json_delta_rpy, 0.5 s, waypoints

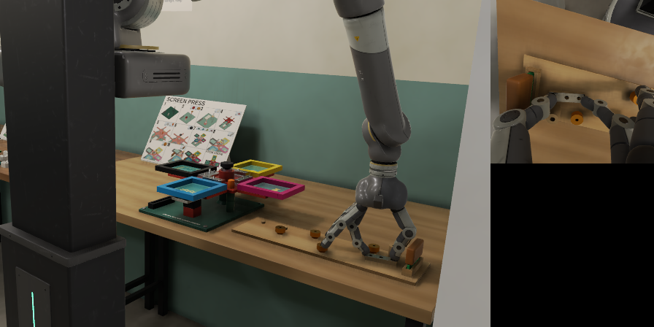R 445 -413 838, 1 -3 -100, -24 97 -3, 44, tips 0 -41 176, 30 114 165, 0 26 177, -30 117 163. Base. Camera -595 -775 1267, 79 57 -22, 59 -80 5

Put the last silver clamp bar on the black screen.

{"arm": {"position": {"x": 0.0, "y": -0.2, "z": 9.9}, "rotation": {"roll": -0.1, "pitch": 0.0, "yaw": 0.0}, "grip": 0.19, "thumb": {"thumb_x": 0.0, "thumb_y": 10.1, "thumb_z": -1.9}, "index": {"index_x": 0.0, "index_y": -11.5, "index_z": 6.8}, "middle": {"middle_x": 0.0, "middle_y": -12.1, "middle_z": -3.4}, "ring": {"ring_x": 0.0, "ring_y": -11.7, "ring_z": 7.4}}}
